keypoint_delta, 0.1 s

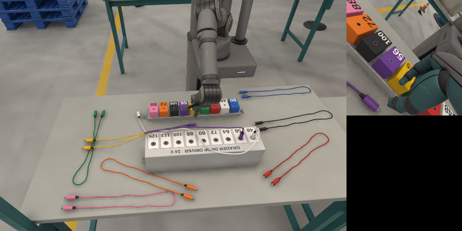R 82 669 668, -3 100 2, -15 -2 99, 14, tips 12 21 105, 13 58 105, 6 37 62. Base. Camera 748, -1 72 69, 100 1 0

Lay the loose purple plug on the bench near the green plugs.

R499508503498499505500499496t500500500i500500500
